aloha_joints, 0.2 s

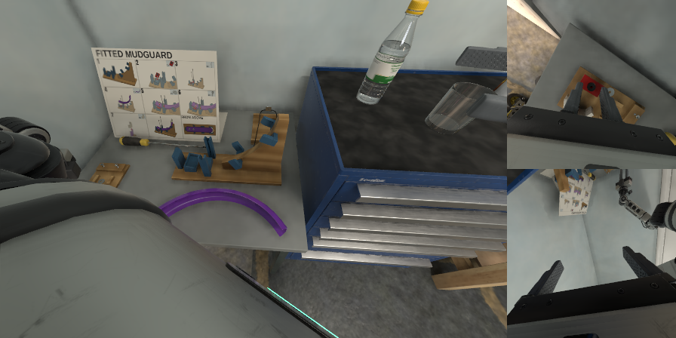R joints 42 32 -14 109 -63 73 -39, 406 -70 1163, -5 100 -7, -100 -5 -2, 110. L joints 60 123 -109 105 -100 50 125, 57 614 809, -18 16 -97, 68 74 0, 32. Torso joints 398. Base. Head 31 53. Camera 103 39 1263, 52 32 -80, 52 -85 0
[1.053, 2.151, -1.908, 1.839, -1.739, 0.878, 2.183, 0.29, 0.734, 0.552, -0.242, 1.908, -1.097, 1.282, -0.681, 1.00, 0.398, 0.000, 0.000, 0.000, 0.549, 0.922]

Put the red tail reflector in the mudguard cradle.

[1.057, 2.121, -1.952, 1.812, -1.751, 0.837, 2.196, 0.29, 0.733, 0.553, -0.241, 1.908, -1.097, 1.282, -0.681, 1.00, 0.398, 0.000, 0.000, 0.000, 0.549, 0.922]
